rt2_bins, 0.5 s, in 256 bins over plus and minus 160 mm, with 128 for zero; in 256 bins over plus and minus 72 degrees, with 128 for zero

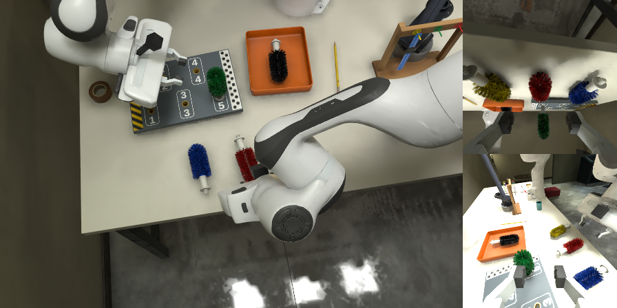R 556 -320 222, -55 77 -33, 82 57 -6, 36. L 604 -39 95, -27 -50 -83, 87 -49 2, 66. Camera 826 150 1013, -23 -29 -93, -68 73 -6

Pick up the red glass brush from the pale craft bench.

0 160 149 165 139 132 158 141 128 127 128 128 128 128 44
